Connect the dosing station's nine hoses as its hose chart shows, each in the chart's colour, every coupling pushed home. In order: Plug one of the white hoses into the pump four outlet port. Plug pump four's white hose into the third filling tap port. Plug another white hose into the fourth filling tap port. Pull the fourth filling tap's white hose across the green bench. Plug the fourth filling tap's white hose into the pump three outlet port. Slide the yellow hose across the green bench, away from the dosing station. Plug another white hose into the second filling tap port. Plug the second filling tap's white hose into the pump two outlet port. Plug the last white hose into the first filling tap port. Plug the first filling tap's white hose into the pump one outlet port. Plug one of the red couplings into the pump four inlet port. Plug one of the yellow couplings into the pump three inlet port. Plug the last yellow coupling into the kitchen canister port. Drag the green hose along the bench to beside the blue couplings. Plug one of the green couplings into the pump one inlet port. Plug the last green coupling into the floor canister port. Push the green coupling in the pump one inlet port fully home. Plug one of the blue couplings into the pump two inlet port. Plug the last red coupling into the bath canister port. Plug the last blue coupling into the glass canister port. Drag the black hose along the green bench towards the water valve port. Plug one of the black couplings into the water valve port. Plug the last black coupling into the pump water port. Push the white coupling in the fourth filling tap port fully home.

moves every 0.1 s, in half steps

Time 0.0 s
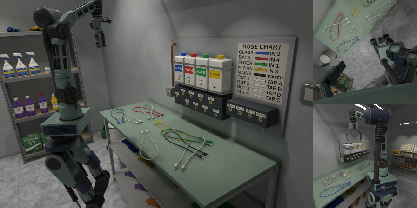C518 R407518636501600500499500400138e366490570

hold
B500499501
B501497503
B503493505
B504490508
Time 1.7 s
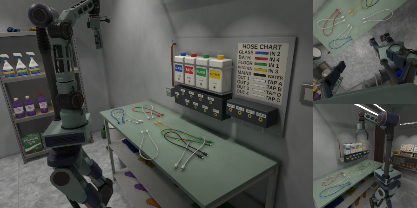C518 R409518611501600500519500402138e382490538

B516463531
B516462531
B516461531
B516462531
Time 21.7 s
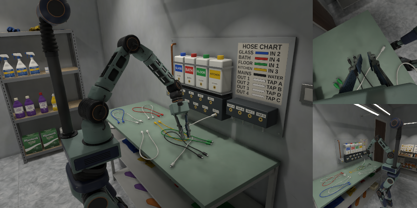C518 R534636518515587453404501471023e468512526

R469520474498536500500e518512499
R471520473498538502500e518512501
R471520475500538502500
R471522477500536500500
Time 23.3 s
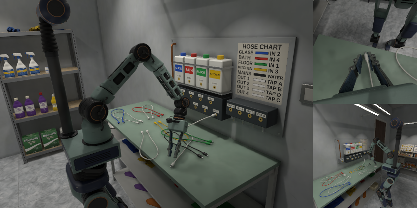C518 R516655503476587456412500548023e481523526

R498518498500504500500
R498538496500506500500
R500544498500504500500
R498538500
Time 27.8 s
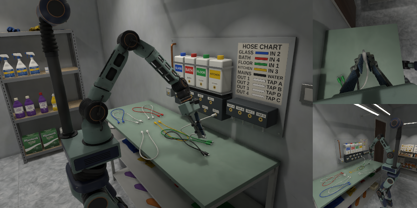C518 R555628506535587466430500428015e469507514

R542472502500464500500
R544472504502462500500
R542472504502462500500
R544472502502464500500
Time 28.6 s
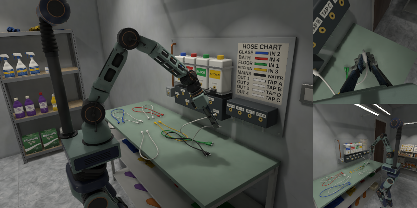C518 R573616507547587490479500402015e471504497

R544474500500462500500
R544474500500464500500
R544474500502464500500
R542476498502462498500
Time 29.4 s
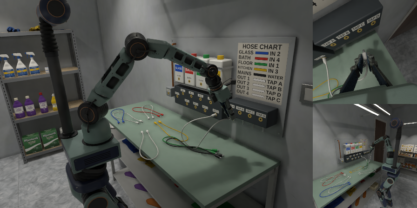C518 R593606507545588516534500406015e482511473

R544484498502466500500e539546448
R542490498502472498500
R546500502502480498500
R548510504500490498500
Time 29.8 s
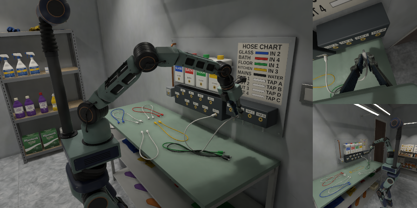C518 R603605506541588525551501414015e491522465

R542520508
R530524508
R514516507
R504504502500500500500
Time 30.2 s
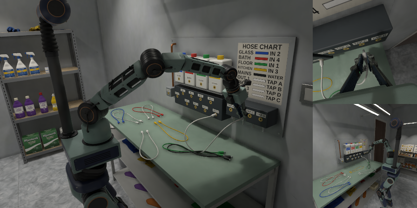C518 R608609508542587525551500414015e496528467

hold
hold
R510500507
R521498513498500498500
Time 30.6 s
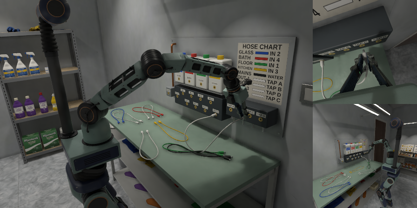C518 R609608508541587525552500414015e497529468

R521500513
R516500509
R514498507
R512500507
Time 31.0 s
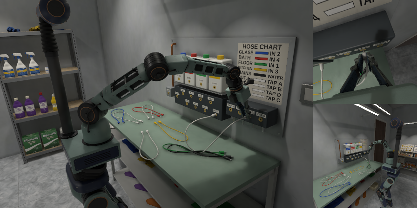C518 R613609511541588524552499414015e500532471

R510498507
hold
R506498502
hold
hold
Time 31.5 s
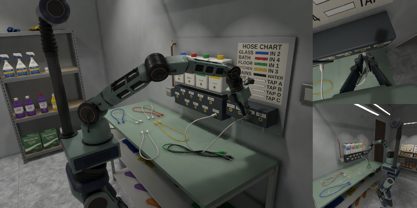C518 R613609511541588524552499414015e501533472

R516496507498500502500
R523496511496500506500
R523498513
R523500511
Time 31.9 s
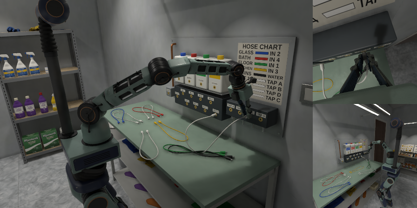C518 R614608512536591522552500415015e504538476

R523500513
R523502513505502490500
R523502513507502488500
R523502513507500488500
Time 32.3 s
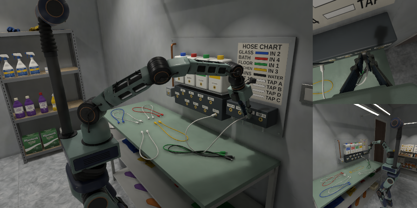C518 R615609512539589523552500414015e504538475

R521500511502500494500
R516496509500500498500
R506496504498500500500
R496496496498500500500
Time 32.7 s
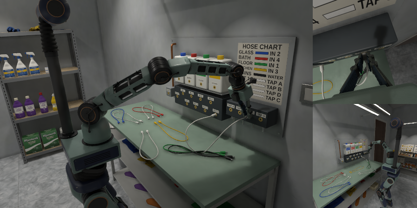C518 R615608512539589523552499415015e504538476

R494496496
hold
hold
R494496496500500502510
R494496496500500502508
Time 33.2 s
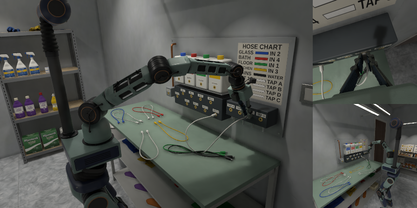C518 R615608512539589522552499414015e503537475

hold
hold
R498500500
R478484503
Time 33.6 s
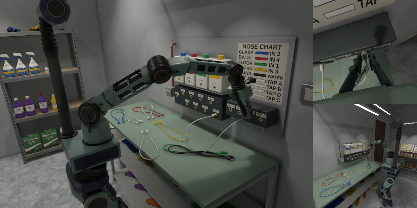C518 R614608512538590522552499414023e503536475

R456468508502498500500
R435470527502492500500
R422486548500484500500
R417500562500478500500e459454484
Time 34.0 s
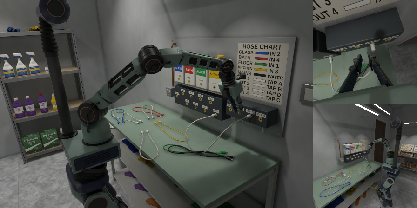C518 R602603518537589525557499418023e494523472

R417506564502476500500
R419514564502476500500
R419518568502476500500
R419520570502476500500
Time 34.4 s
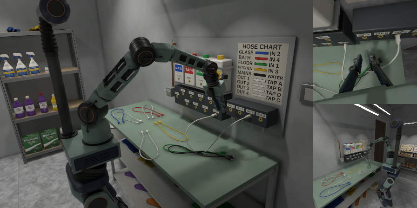C518 R584606532533588533571499429023e487516470

R423522566504476500500
R421524566504476500500
R421526564502476498500
R419526566502476498500
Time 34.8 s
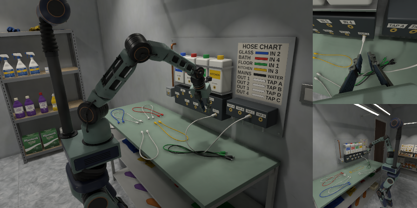C518 R566611547528587540582499443023e483513471

R419528564502476500500
R419528562502476500500
R421530560504476500500
R419530562504476500500
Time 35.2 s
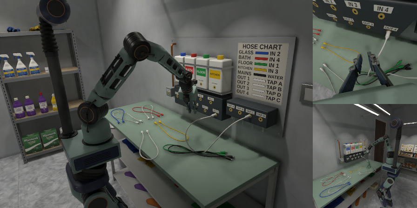C518 R549617561522586546591499458023e482512474

R419532560502476500500e513510511
R419532558502478500500
R417532556504476502500
R417532556504476502500
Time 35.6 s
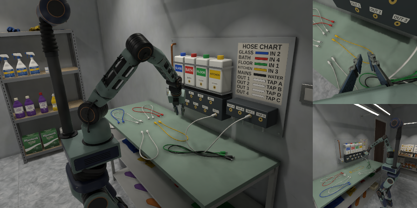C518 R531624574513585551597500475023e485513477

R419534556502476500500
R417536554502476500500
R415536552504478500500
R416536550504478500500
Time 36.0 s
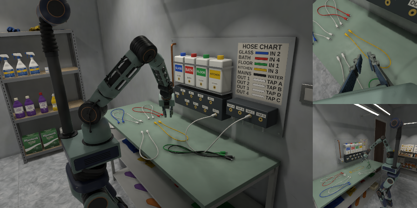C518 R512632586504584554600500493023e488516485

R416536550502476500500
R414540550502476502500
R416544548502476502500
R420542542504478500500
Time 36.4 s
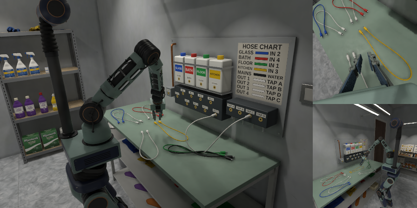C518 R494641598494583555599500511023e491521497

R426542538504480500500
R437542531502482500500
R451540524502484500500
R467538516
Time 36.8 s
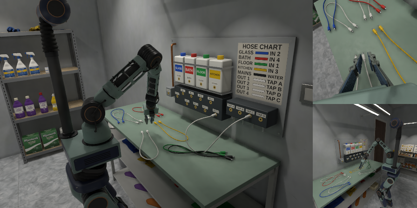C518 R480650605486582555597500525023e493527508

R478532509500496500500
R490520504
hold
hold
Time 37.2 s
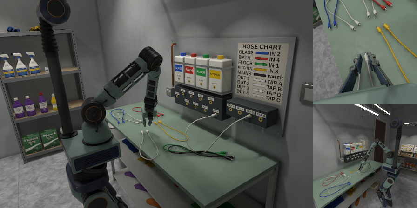C518 R477655606485582555596500527023e493529512

hold
R500518500500498502500
R500538500500494502500
R502544502
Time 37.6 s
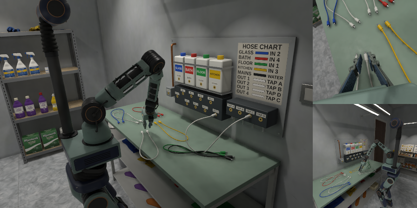C518 R477660606483582555596501529023e496533513

R500538502500498500500
R500530500
R500524498
R500512500
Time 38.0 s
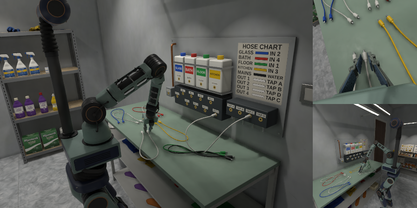C518 R477666606483582555595501530023e498538516

hold
hold
R500500500500500500492
R500500500
hold
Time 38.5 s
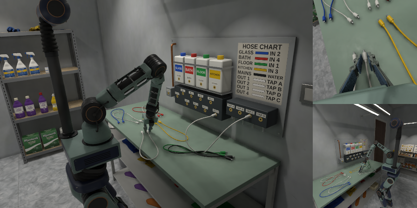C518 R477666606483582555595500530016e498539516

hold
R500502500
R500514500
R500524500
